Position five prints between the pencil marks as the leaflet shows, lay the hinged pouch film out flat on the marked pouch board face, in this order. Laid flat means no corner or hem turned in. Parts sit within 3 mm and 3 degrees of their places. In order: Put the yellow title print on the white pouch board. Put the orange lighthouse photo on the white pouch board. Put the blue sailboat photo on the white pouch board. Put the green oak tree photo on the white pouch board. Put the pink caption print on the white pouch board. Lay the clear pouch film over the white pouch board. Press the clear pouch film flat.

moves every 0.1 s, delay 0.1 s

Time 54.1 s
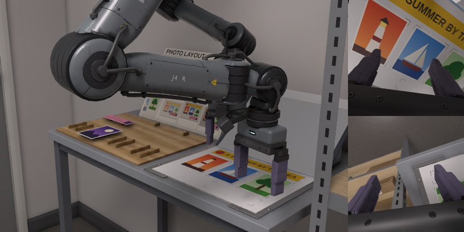C516 R546600462500600500443500582094e469530417 L538605537501600500589500455085e500510595

L462500547500486500500e454493540
L462501547500486500497
L462501548500486501500
L463500547500486501497
L463500547500486500500
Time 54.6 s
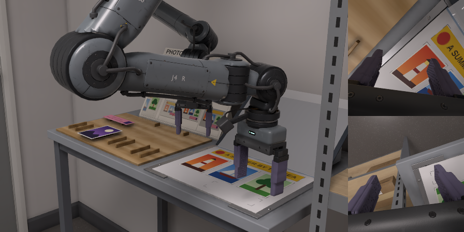C516 R546600462500600500443500582094e469530417 L517605564500600500598500481079e473506616

L462500547500486500497
L462500547500486500500
L463500547500486500497
L463500547500486500500
L463499548500486500497
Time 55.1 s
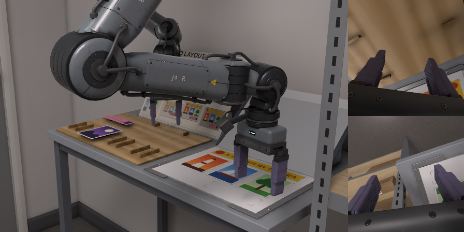C516 R546600462500600500443500582094e469530417 L494605592500600500599500511070e443496625

L463500548500486500500
L463500547500486500497
L463499547500486500500
L462500547500486500497
L462500547500486500500
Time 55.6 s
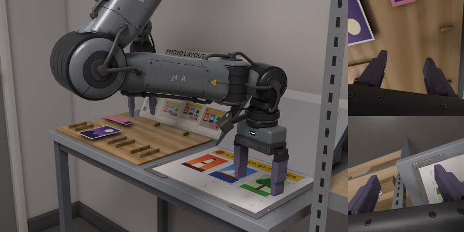C516 R546600462500600500443500582094e469530417 L472605618500600500593500537060e420485625

L464500547500486500497
L464500546500486500500
L467499542500487500500
L470499537501489500500
L476500530501491500500
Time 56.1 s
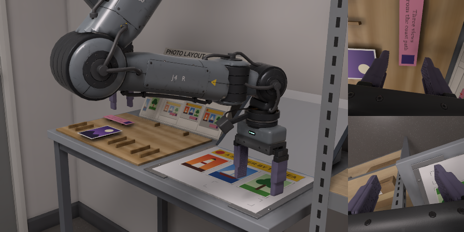C516 R546600462500600500443500582094e469530417 L452605643500600500580501560058e410478622

L482500524500493500500
L488500517500495500500
L492500510500497500500
L496500504
hold
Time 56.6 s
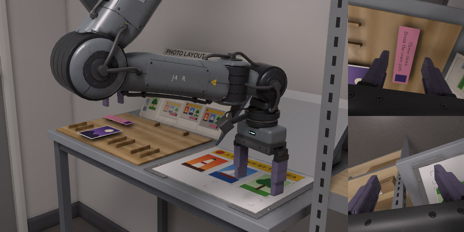C516 R546600462500600500443500582094e469530416 L445605652500600500574500568058e409477622

hold
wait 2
L503504496500500500497
L506508493
L509513489500499500500
L511517489501499500497
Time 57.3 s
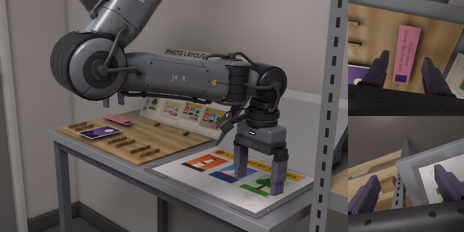C516 R546600462500600500443500582094e469530416 L446606651500600500574500568054e409478622

L509518491e511510503
L506517494e513509504
L503514498e508508501
L501512499500499500500e506508500
L499509499
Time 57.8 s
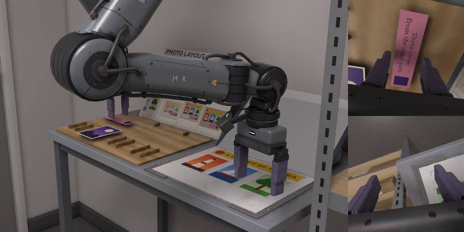C516 R546600462500600500443500582094e470530416 L450615647500600501573500568051e415484623

L500506501
hold
hold
L500500500500500500497
hold
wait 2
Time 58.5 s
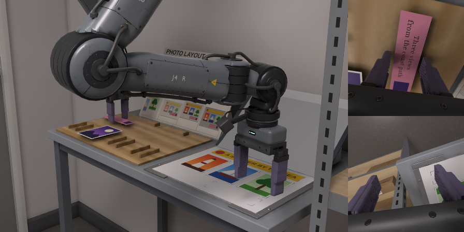C516 R546600462500600500443500582094e469530416 L450619647500600500572500569051e416486623

hold
L500500500500500500497
hold
L500500500500500500497
hold
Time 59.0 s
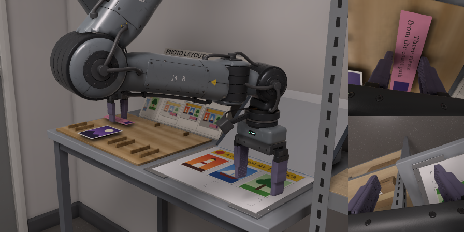C516 R546600462500600500443500582094e469530416 L450619647500600500572500569045e416486623

L500500500500500500497
hold
hold
L501492500
L502483497
L507474488
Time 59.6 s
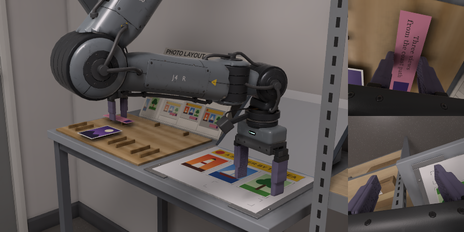C516 R546600461500600500443500582094e469530416 L450617647500600500573500569042e416485623

L514471475
L523480462
L529492453
L531499448
L531501448
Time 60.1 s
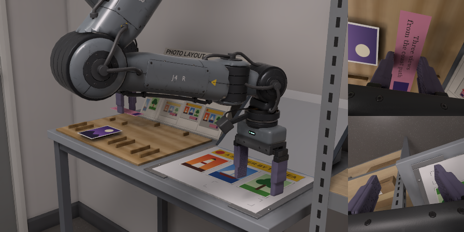C516 R546600462500600500443500582094e469530416 L459606631500600501572500569042e411479623

L531501448
L531502448e526517505
L531502448
L531501449
L530502449
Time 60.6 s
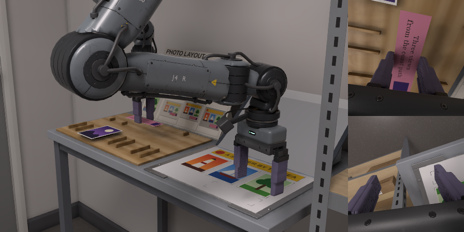C516 R546600462500600500443500582094e470530416 L479607600500600500572500569042e424489625

L531502449
L531501448e546528493
L531501448e550527489
L531502449e551528484
L531502449e551528479
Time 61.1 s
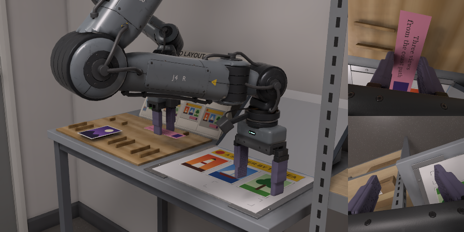C516 R546600462500600500443500582094e470530416 L496607572500600500572500569042e447504622

L531501449e551526473
L531501448e550523469
L531502448e550520465
L531501448e554511463
L531501449e559498462
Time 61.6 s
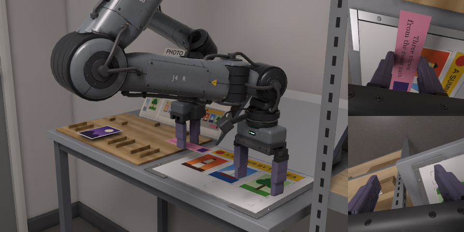C516 R546600462500600500443500582094e470530416 L514608543500600500572500569042e475517607

L530501451e554495459
L527501455e546493460
L523501459e535495462
L520500467e522499468
L515500474
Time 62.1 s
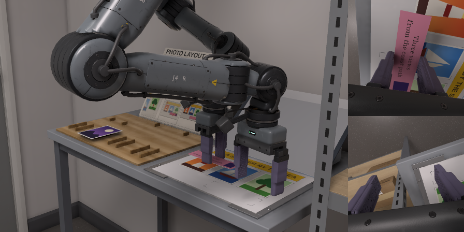C516 R546600462500600500443500582094e470530416 L529609518500600500572500569042e503516585

L510500483
L507500489
hold
L501500498
hold
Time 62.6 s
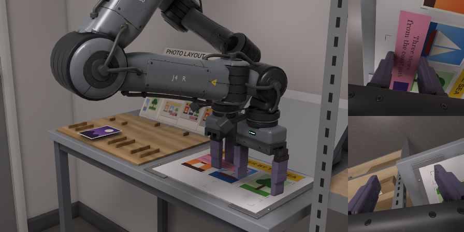C516 R546600462500600500443500582094e470530416 L534609511500600500572500569042e507516576

hold
L501502496
L503504490
L505506483
L506508478
L506511478
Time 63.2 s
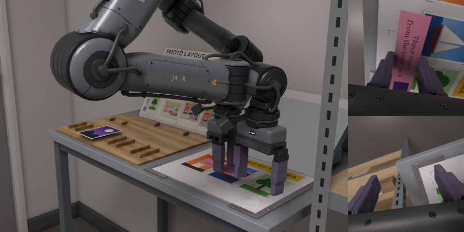C516 R546600462500600500443500582094e470530416 L535611507500600500572500569042e508517571

L505512481
L504513487
L503514492
L501512496
L500510499
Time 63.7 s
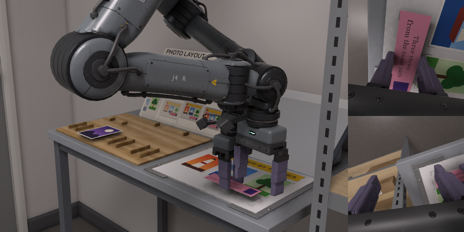C516 R546600461500600500443500582094e470530416 L538617498500600500572500569042e509520560

L500508500
L500505500500500500505
L500502500
L500501500
hold
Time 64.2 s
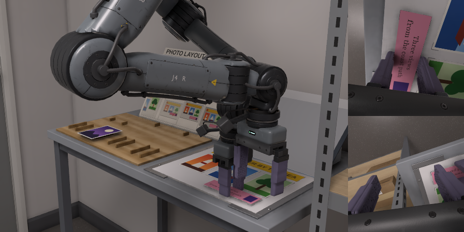C516 R546600462500600500443500582094e469530416 L538621498500600500572500569042e509521559

hold
hold
R499500503500499500460 L500494500
R499500506500497500460 L500486501500500500505
R499499510500495500460 L500476506e506490515
R497499515500494500500 L498468515
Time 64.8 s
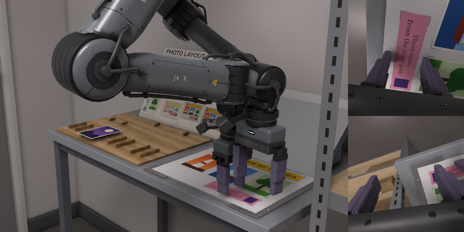C516 R546600462500600500442500581094e471530415 L537620498500600500573500569052e509521560

R496499520500492500500 L496468528500500500500e505482534
R496499524500489500472 L495473539e507470542
R497499531501487500500 L493479548e503468545
R500498535501486501500 L493483550e493475546
R506497538500483501500 L493485550e485481546
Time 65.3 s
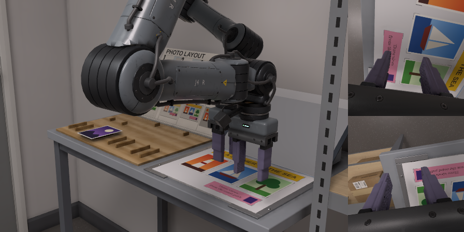C516 R544599475500600500428500569052e485534406 L535603515501600500573500569052e511508579

R514496540500481500500 L495485550e482482543
R524495540500479500500 L500484550e481481540
R532494541500478500500 L505483549e481480535
R538493542501476500500 L512483548e483478530
R541491542501474500500 L518482545
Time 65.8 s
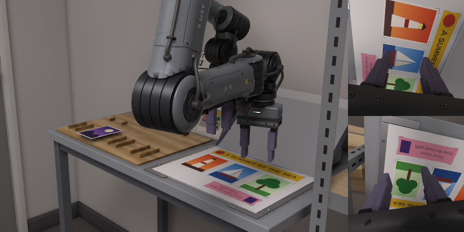C516 R554597496500600500407500538052e501546423 L533594542500600500573500569052e501498602

R542489541500474500500 L524481542
R542486541500475500500 L529481539
R542482540500475500500 L531481538
R541479539500474500500 L531481538
R540477537500474499500 L531482537
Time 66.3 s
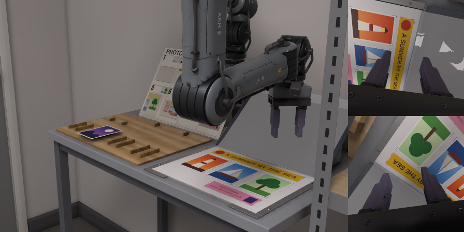C516 R576590520499600500401499489052e518550453 L547584566500600500573500569052e497487611

R540475537500474499500 L532483537e506482500
R541475537500474500500 L533485537e510483496
R541477538501475500500 L535486537
R541481538501480500500 L534489536
R541485537500485499500 L532492533
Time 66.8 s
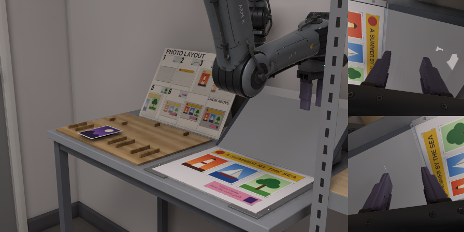C516 R599577541499600500418499442052e539541477 L565575587500600500573500569052e501478610

R539489535500492499500 L530495530
R535493531 L526497526
R528497525 L521499520
R522500520 L517500516
R516501514 L511501511
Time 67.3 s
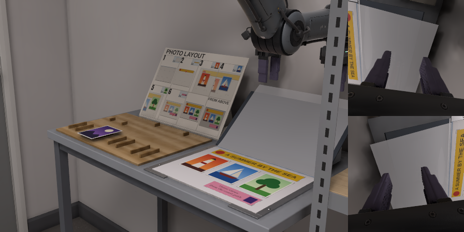C516 R618572560499600499428499431052e560521492 L580572602500600500573500569052e512477599

R510501508 L507501507
R505501504 L504501504
hold
L500500500
hold
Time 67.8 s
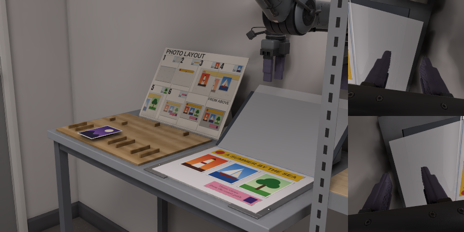C516 R623572564500600499427500431052e565513496 L584572606500600500573500569052e516478593

R500501499 L500500500
R500505499 L500504500
R500510500 L500509500
R500517500 L500517499
R501523500 L501523500
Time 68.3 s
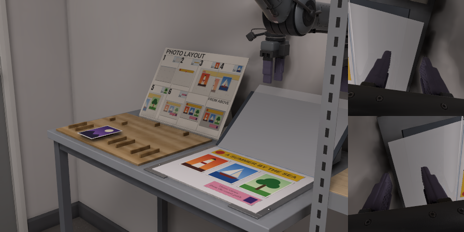C516 R623574564500600500427500431052e565513496 L583574606500600500572500569052e516479593

R500524500 L500525500
R500521500 L500521500
R499513500 L499514500
R498505499 L499506499
R495498496 L496497496
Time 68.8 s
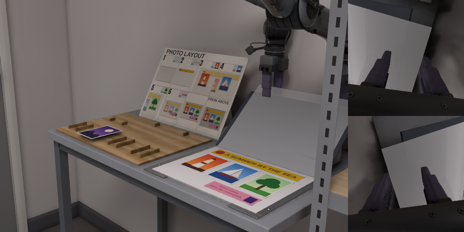C516 R623585564500600500427500432052e567510497 L583585606500600500573500569052e519487585

R493491494 L493491494
R490487491 L490486492
R489485489 L488484489
R489486488 L488485489
R490488490500500500478 L490488491499501500478
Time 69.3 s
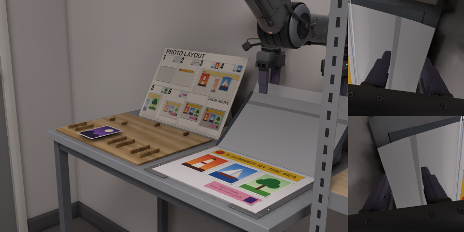C516 R619580560500600500427500431052e561521492 L579580602500600500572500569052e512482598

R492493493 L493492493
R496496496500500501460 L496495496500500500460e497494505
R499496498 L499496498
R499496500500500500460 L500497499500500500460
R499498500500500500467 L499498500499500500460
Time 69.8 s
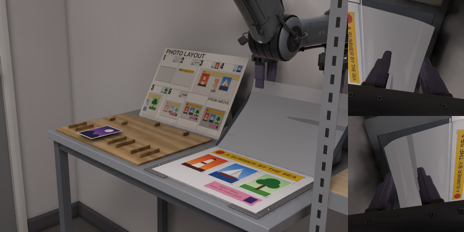C516 R616576557500600500427500431033e557526489 L576576599500600500573499568043e508479603

R499498500 L499498500500500500471
L500498500
hold
hold
hold
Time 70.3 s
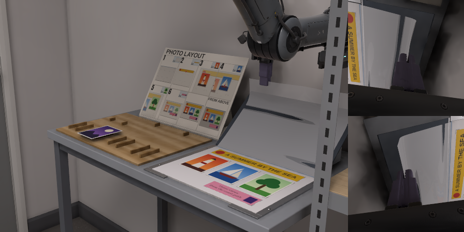C516 R615575557500600500427500431002e556526489 L576575599500600500573500568002e508479603

hold
R498497498500500499500 L498497497
R495493495501500498500 L494493494501500499500
R490489491502500498500 L490489491502500497500
R485485487503500497500 L485485487503500496500
R480483482504500496500 L480481482503500496500
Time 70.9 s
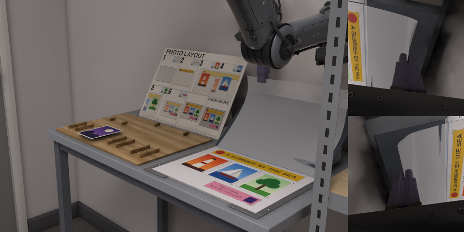C516 R612571554503600503427504432002e553529487 L572571595503600503573496568002e504477607

R476482477504500496500 L476481478504500496500e484485516
R473483475504500496500 L474483475504500496500e488479512
R472485474504500496500 L472485474504500496500e491475509
R470488473503500496500e466519478 L470488473504500496500e494479505
R469492472503500496500e483511485 L470491472504500496500e499480501
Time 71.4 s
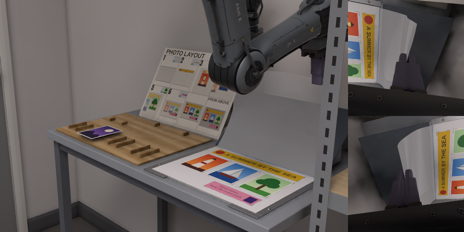C516 R600562542511599511428515432002e535541478 L560562584511599510572485568002e496468615

R470495472503499496500 L470495472503500496500e504484497
R470498471504499496500 L470498472503500497500e508482493
R468502471503500497500 L469502471502500498500e512490490
R469505472502500498500 L470504472502500498500e514496488
R471507473501500499500 L471507472502500498500e519494483
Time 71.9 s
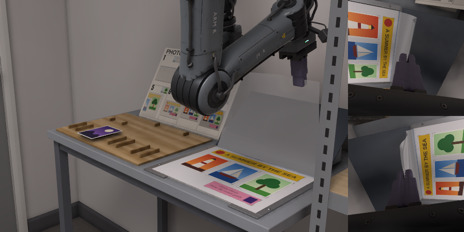C516 R581560525518597517430525433002e515548463 L542560566518597517570475567002e499459613

R471510473501500499500 L471510473e523497478
R472513474501500498500 L472513475502500499500
R473516475501500498500 L472516475e525509473
R476517477 L475517477501500499500e527506468
R479518479501500499500 L478518480502500499500e524510467
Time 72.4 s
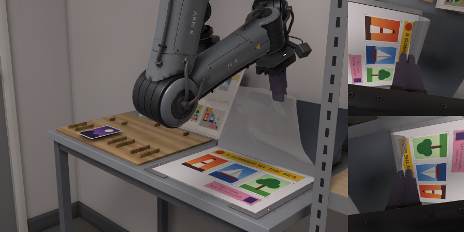C516 R566567510521596520431529434002e498548443 L526567552521596519570471566002e511460601

R481520481502500498500e492491453 L481519482502500499500
R482521483e505486447 L482520484502500499500
R486520485501501498500e520485446 L485519486502500498500
R488521487e532488448 L486521488
R488521490501500499500e547485450 L488520488501500499500
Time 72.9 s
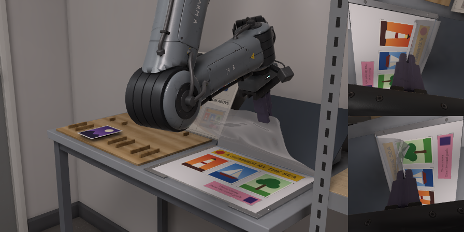C516 R556578501524594522431533435002e498543416 L516578542524595522569467565002e522470585

R490520492502500499500e565480454 L490519490501500499500
R492520493502499499500e580474462 L491519491501500499500
R491521494e586469476 L491520492501500499500
R491521493501500500500e579467489 L492519493501500499500
R493521492e561471499 L493518494501500499500e496525492
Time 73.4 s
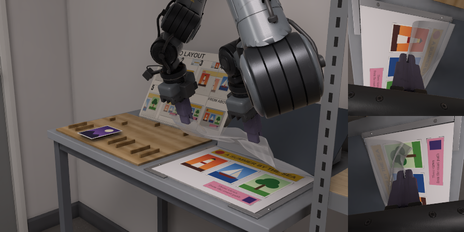C516 R550588496526593524433536435002e538530395 L511589537525594524568465564002e525482574

R494522492e544479505 L493520494e494526496
R494522493501500499500e531486509 L493521495501500499500
R496521494e519494509 L495519496
R497518494500500499500 L495517496e493518499
R499513497 L497513498e491518505
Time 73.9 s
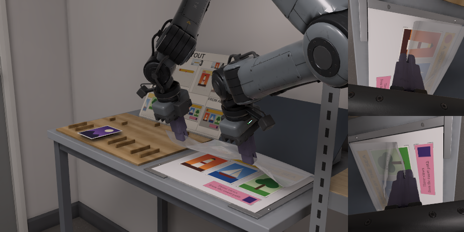C516 R547600492527593526433537436002e561520397 L508600534527593525568463564002e523494569

R499509498 L498509500e491514506
R499505499 L499505500500500499500e494509504
hold
hold
hold
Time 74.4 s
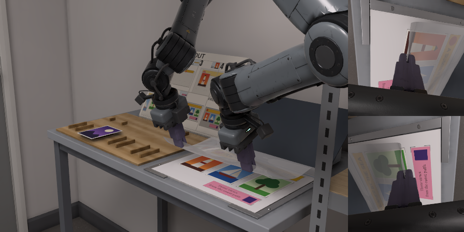C516 R547603492527593525433537436002e562520399 L507603534527593526567463564002e519501571

hold
hold
R500500501 L501500499
hold
hold
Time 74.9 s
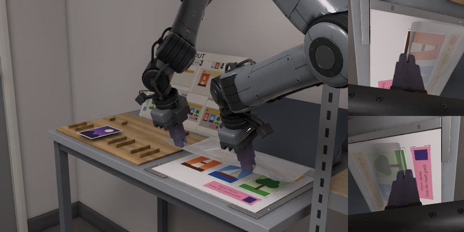C516 R547603492527593525433537436002e561520399 L507603534527593526567463564002e519501571

hold
hold
hold
hold
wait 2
R500500500501500500524 L500500500500500500524
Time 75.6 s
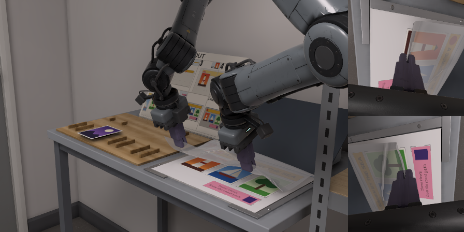C516 R547603492527593525433537436002e561520399 L507603534527593525567463564002e519501571

hold
R498503498 L498503498
R496506496 L496506497
R494510494 L494510494
R493514494 L493514493e491518497
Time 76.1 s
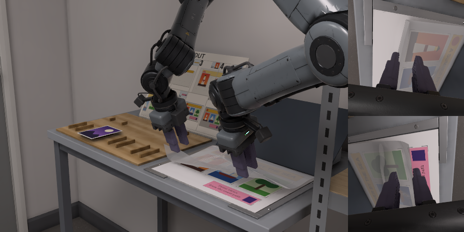C516 R545605491527593526433538436026e562520399 L506605532527593525567463564026e519502570

R492518493499500500500 L491518492e485525503
R491520492499500501500 L490520493499500501500e482525507
R491519492499500502500 L491519493498500502500e483521508
R492516492498500502500 L492516493e488515505
R492511493498500502500 L492511493498500502500e491509503
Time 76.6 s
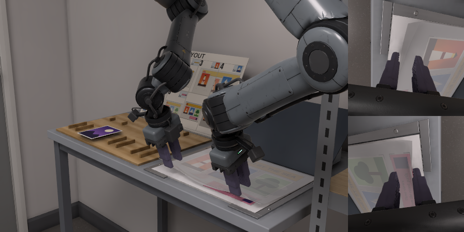C516 R541615487525594525432535436026e560523400 L502615528526594524568465564026e511514571

R492506492498500502500 L492506492497500503500e493506505
R491502492498500502500 L491502492497500503500e495505503
R490499491497500503500 L490499491497500502500
R489494492497500503500 L489494491497500503500
R488488493497500503500 L489488493497500504500
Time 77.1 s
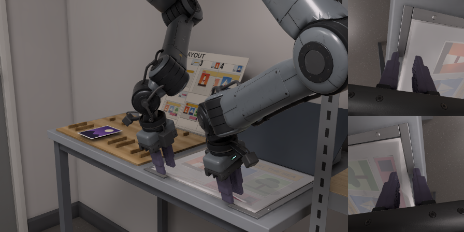C516 R536617482521596520431529434026e558523399 L496617524521596520570471566026e508518573

R487479496497500503500 L487479496496500505500
R487472497497500503500 L486472498495500506500
R487469498497500503500 L487469499494500506500e508481513
R487470499497500503500 L489469499495500505500e518472505
R491476500498500502500 L492476500497500504500e519473498
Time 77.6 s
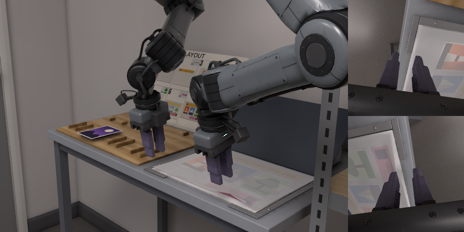C516 R529603480516598515429522433026e557520395 L489603522512599510572484568026e509513578

R494484500 L494484500498500503500e516477495
R498493500499500501500 L497492500e509487497
R500498501 Le503496499
hold
hold
